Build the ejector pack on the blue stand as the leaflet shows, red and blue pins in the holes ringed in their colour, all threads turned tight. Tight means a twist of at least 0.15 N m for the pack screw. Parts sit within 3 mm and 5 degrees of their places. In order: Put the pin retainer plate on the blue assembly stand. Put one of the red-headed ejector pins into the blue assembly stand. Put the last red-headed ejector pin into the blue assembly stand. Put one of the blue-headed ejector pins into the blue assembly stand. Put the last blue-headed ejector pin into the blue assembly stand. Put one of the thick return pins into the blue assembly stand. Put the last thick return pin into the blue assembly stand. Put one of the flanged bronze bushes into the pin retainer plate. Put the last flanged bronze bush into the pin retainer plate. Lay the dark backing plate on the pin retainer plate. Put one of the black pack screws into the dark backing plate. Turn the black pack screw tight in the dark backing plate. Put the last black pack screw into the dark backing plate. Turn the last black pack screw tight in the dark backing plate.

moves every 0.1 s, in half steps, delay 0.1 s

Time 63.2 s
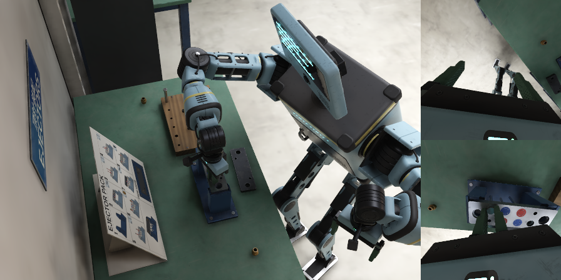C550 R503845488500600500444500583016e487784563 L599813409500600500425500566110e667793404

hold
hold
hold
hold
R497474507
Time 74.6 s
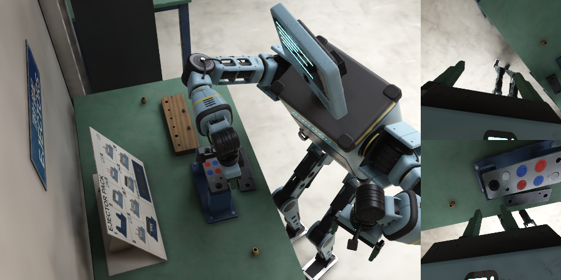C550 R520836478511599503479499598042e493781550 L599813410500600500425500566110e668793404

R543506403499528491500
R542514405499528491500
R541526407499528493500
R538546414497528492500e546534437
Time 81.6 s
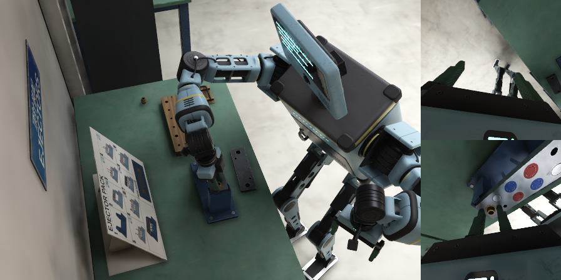C550 R507843482525596493527500596026e486788563 L599813410500600500425500566110e667793404

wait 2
R496472505
R489448515501500503516
R473452545e499474545
R455478577501500503500e492488577
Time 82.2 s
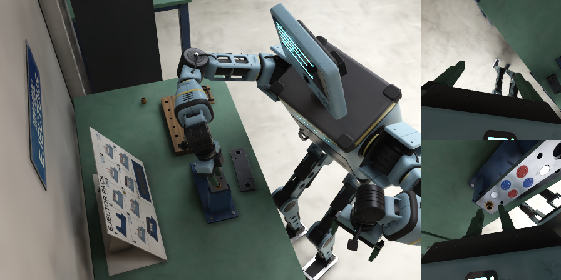C550 R506837485524597493527500596040e487786564 L599813409500600500425500566110e667793404

R444498593502500505500
R443510595502500505500
R444514593502500505500
R443516595502500505500e503514586
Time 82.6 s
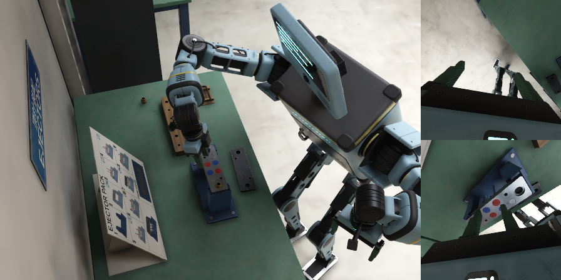C550 R494836504521598493527501596042e485785582 L599813410500600500425500566110e667793404

R445516594502500505500
R443516593502500505500
R444516593502500505500
R444516593504500506500
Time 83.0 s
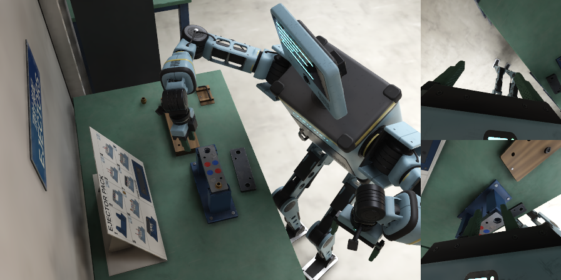C550 R481840525517598494527501596042e486790601 L599813410500600500425500566110e667793404

R443514593e522516568
R443514595502500505500
R443514595502500505500
R444516593504500506500
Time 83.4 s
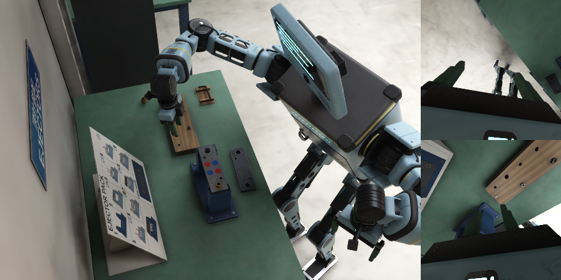C550 R469843545514599496527501596042e491795617 L599813409500600500425500566110e668793404

R444516593502500505500
R444516593502500505500
R444514593502500505500
R445514594502500505500
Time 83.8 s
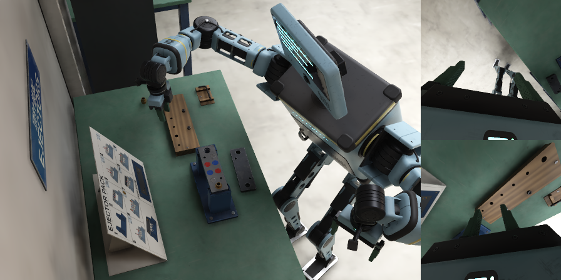C550 R457847566510599497527500596042e496800628 L599813410500600500425500566110e667793404

R443516595502500505500
R443516595504500506500
R444514593504500506500
R444514592502500505500
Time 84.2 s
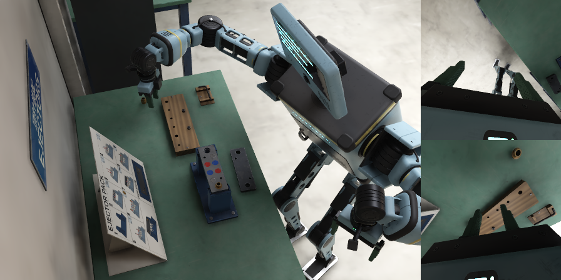C550 R444850586506600498527500596042e500804634 L599813410500600500425500566110e668793404

R444516593502500505500e508500506
R444520592502500505500e503498503
R450536583501500507500e500504500
R458554569502500505500e496508498
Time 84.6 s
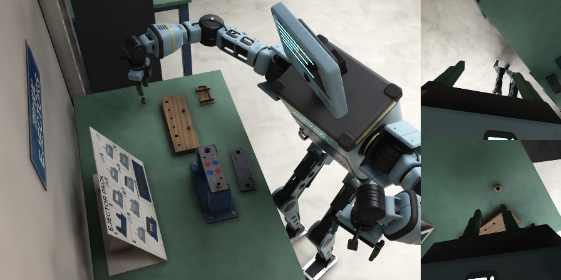C550 R432854606503600499527500596042e502804636 L599813410500600500425500566110e668792404

R473558543502500505500e496508498
R487550516e498508499
R496530505e497506501
hold
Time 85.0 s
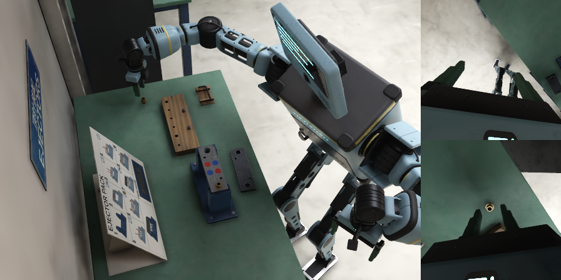C550 R427865615501600500527500596042e501806635 L599813410500600500425500566110e668793404

R499500497
hold
hold
hold
R512518492
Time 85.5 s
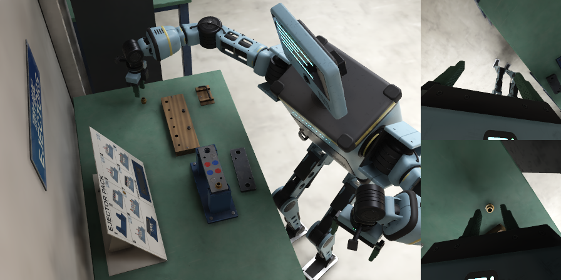C550 R427866614500600500527500596042e501806635 L599813410500600500425500566110e667793404

R521534485
R515534489
R504526495
R500522500
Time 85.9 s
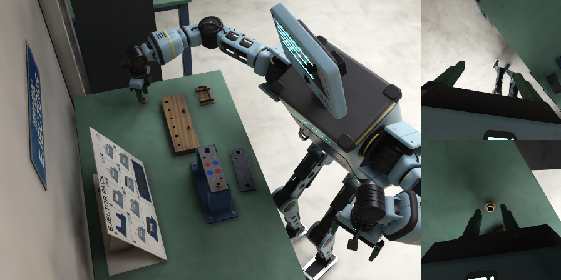C550 R430872612500600500527500596042e502808637 L599813410500600500425500566110e667793404

R500520500
R500512500
hold
hold
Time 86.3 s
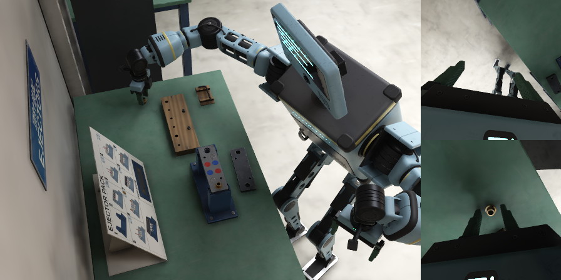C550 R430875612500600500527500596042e502808636 L599813410500600500425500566110e667793404

R500500500500500500460
R500500500500500500460
R500500500500500500465
hold
hold
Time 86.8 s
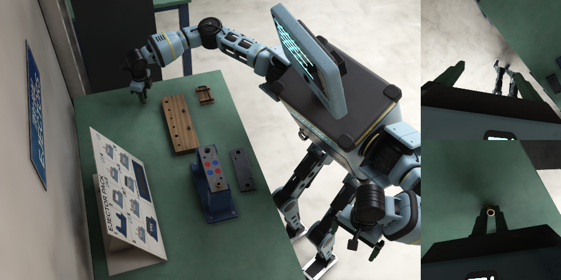C550 R430875612500600500527500596017e502808636 L599813410500600500425500566110e667793404

hold
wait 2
R502472496
R506444490
R525432467
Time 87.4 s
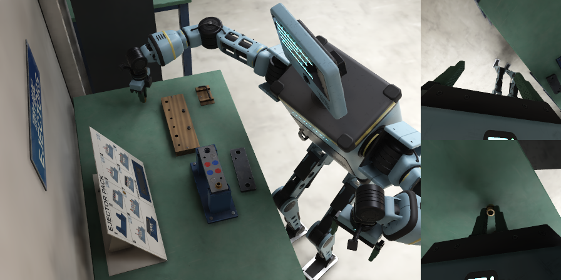C550 R430871612500600500527500596017e502808637 L599813410500600500425500566110e667793404

R544438442
R553450425
R558462418
R562468415
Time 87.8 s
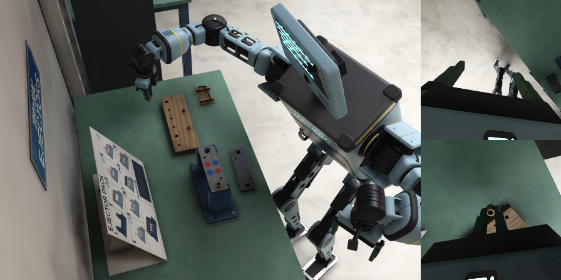C550 R440859599500600500527500596017e505807640 L599813410500600500425500566110e667793404

R562470413
R563470412
R563470412e485482483 Le499500502
R563468412
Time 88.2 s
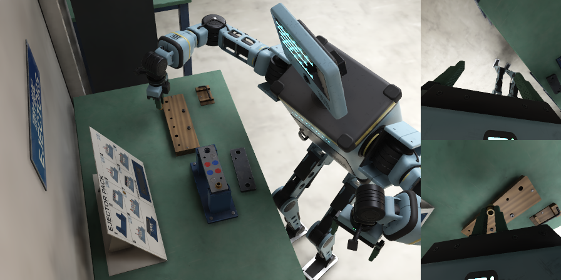C550 R453852580500600500527500596017e504806638 L599813410500600500425500566110e667793404

R562468415
R563470416
R562470415
R560468413e470468453
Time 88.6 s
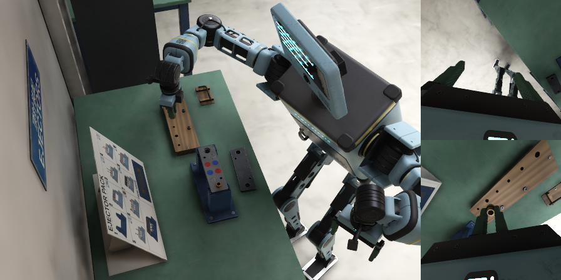C550 R467845562500600500527500596017e499802632 L599813410500600500425500566110e667793404

R562468413e470462446
R562468413e472460443
R562470415e473460435
R562468415498500499500
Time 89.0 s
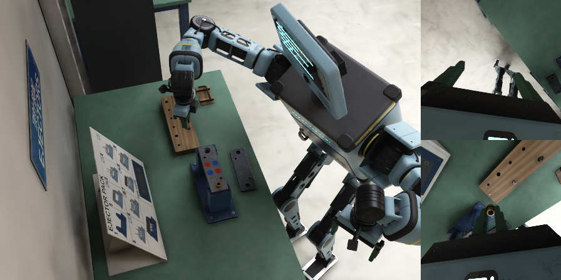C550 R481838544500600501527499596017e493794620 L599813409500600500425500566110e667793404

R562470415
R561478417
R556492424
R538518446e491486444
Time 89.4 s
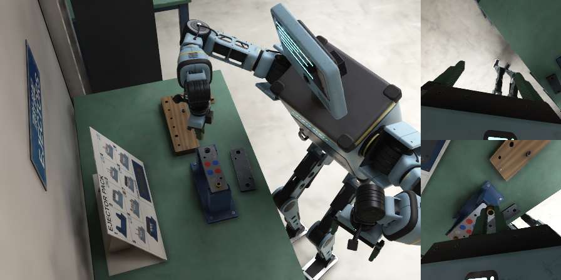C550 R494833526500600500527500596017e488786604 L599813409500600500425500566110e667793404

R518536473
R505528493
hold
hold
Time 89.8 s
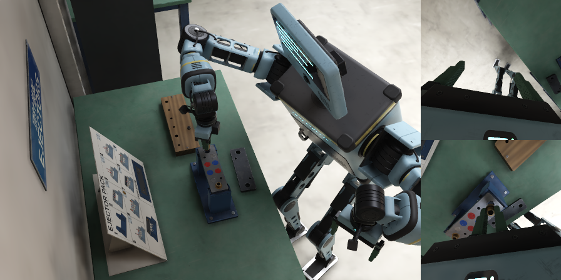C550 R498838520500600500527500596017e486785596 L599813410500600500425500566110e667793404

hold
R503510499
R503518499
R502518501
R500512500
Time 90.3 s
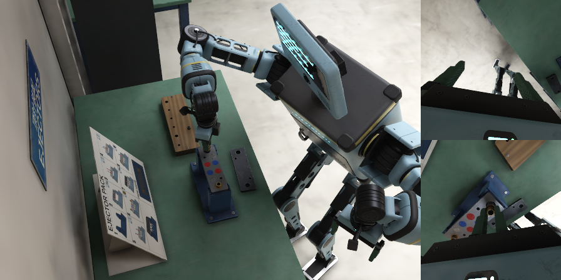C550 R498840520500600500527500596017e486786596 L599813410500600500425500566110e667793404

R500510500
R500508500
hold
hold
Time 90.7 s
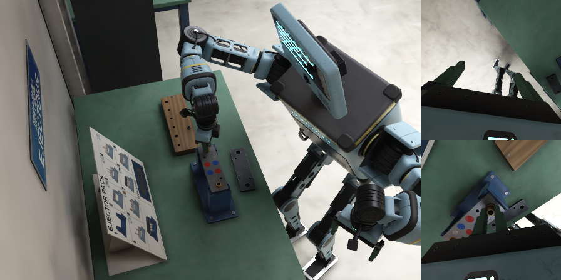C550 R498842520500600500527500596017e486787596 L599813410500600500425500566110e667793404

hold
R500508500
R500512500
R502510501
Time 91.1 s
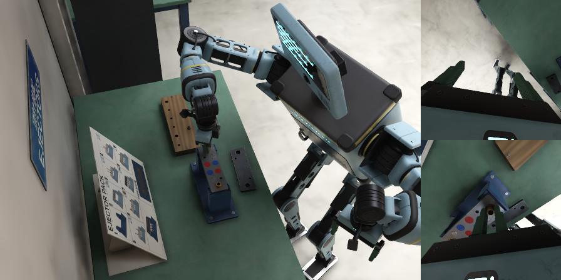C550 R498844520500600500527500596017e486787596 L599813410500600500425500566110e667793404

hold
hold
hold
R501500498500500500510
hold
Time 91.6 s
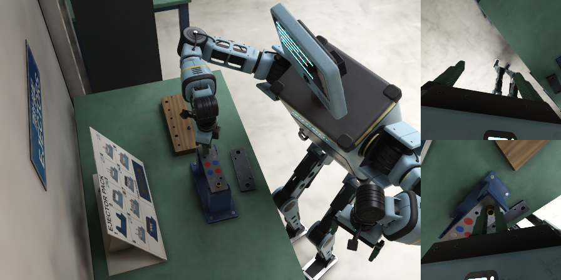C550 R498844520500600500527500596017e485788596 L599813409500600500425500566110e667793404

hold
hold
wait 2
R504476502500494500500
R508454501500484500540
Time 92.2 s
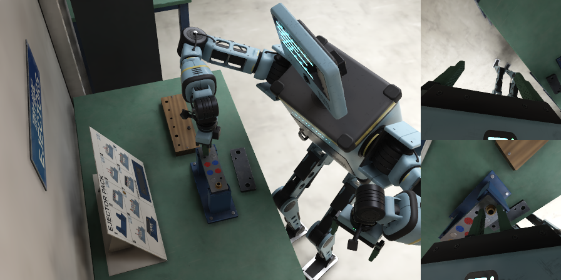C550 R498844520500600500527500596027e485788596 L599813410500600500425500566110e667793404

R523458503500462500540e505482498
R542478504500438500540e503486497
R550496504500426500535e500494494
R552508505500426500500
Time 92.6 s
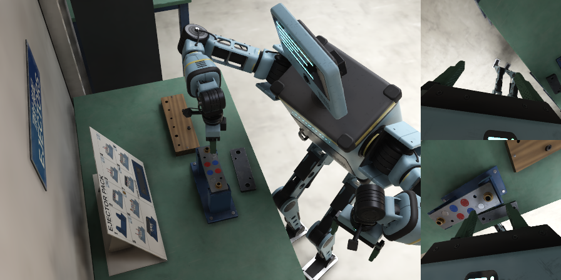C550 R505837521500600500492500600071e486785596 L599813410500600500425500566110e667793404

R553516507500426500500
R552518506500426500500
R550520504501426498500
R549524503501426498500e496506479
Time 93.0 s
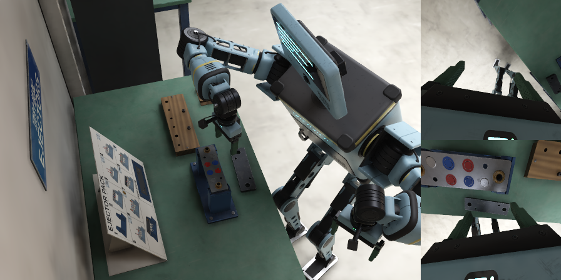C550 R516840522500600500440500580084e485786593 L599813410500600500425500566110e667793404

R546530504500428500500
R543534505500426500500
R537540505500426500500
R530544502500426500500
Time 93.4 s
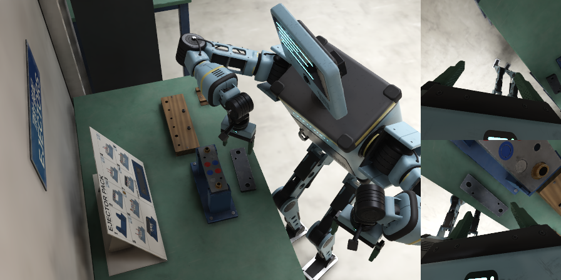C550 R526847523500600500407500536084e484789588 L599813410500600500425500566110e667793404

R523548501500426500500e492524482
R518550503500432500500e494528484
R512552503500456500500e494528489
R506548500501482498500
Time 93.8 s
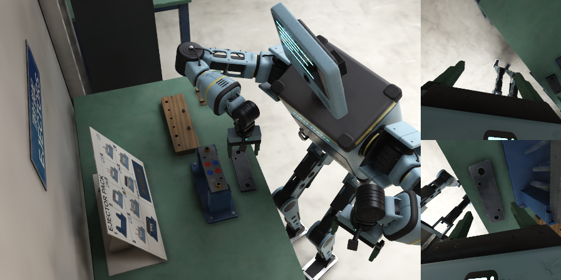C550 R530858523500600500401500485084e483795584 L599812409500600500425500566110e668793404

R504530502
hold
R500500500
hold
R498504499
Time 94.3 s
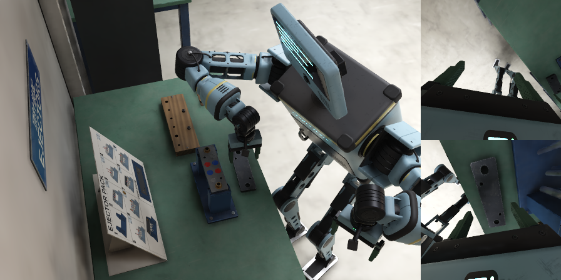C550 R531863524500600500402501481084e482799582 L599813410500600500425500566110e667793404

R498526499
R498550499
R498558499500502500500
R498552499
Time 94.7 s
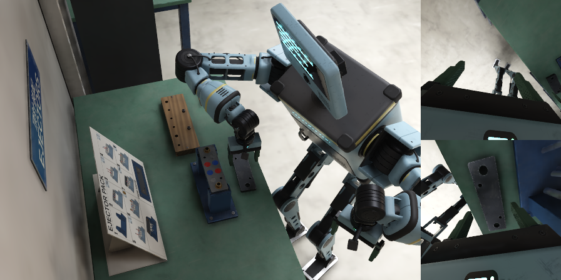C550 R531868523500600501402501481084e482802582 L599813410500600500425500566110e667793404

R500542500
R500532500
R500518500
hold
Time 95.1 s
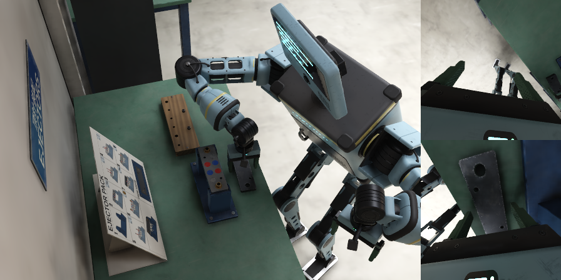C550 R530878523500600501402501482084e482808581 L599813410500600500425500566110e667793404

hold
R500500500498500499460
R500500500498500499460
R500500500500500500460
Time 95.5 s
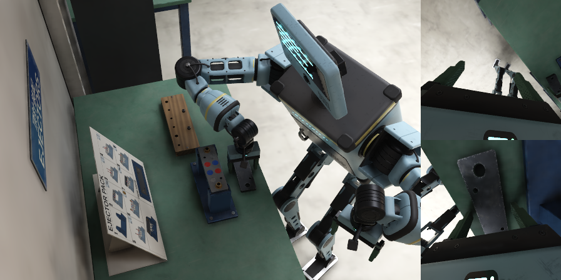C550 R530879523501600500402501482080e482809581 L599813409500600500425500566110e667793404

R500498500500500500460
R501500498500500500490
R501500498500500500490
R501500498500500500490
hold
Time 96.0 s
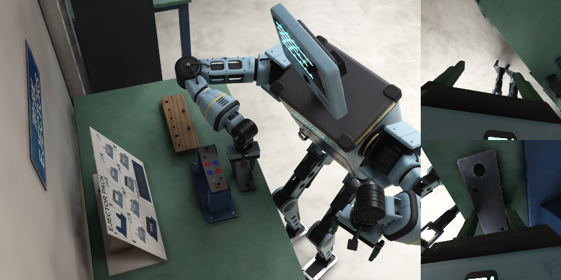C550 R530879523501600500402501482058e482809581 L599813410500600500425500566110e667793404

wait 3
R500494500e502488496
R500486500
R501476498
R500466500499500502500
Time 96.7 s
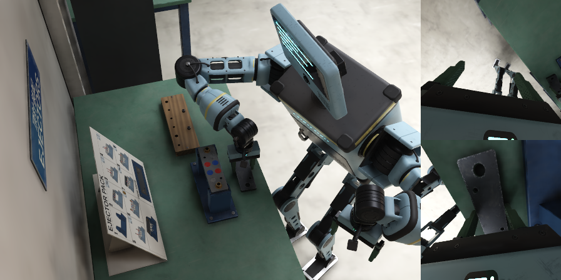C550 R530878523501600500402501482058e482808581 L599813409500600500425500566110e667793404

R500452500
R499444497
R497434492500498500500
R492424488500496500500
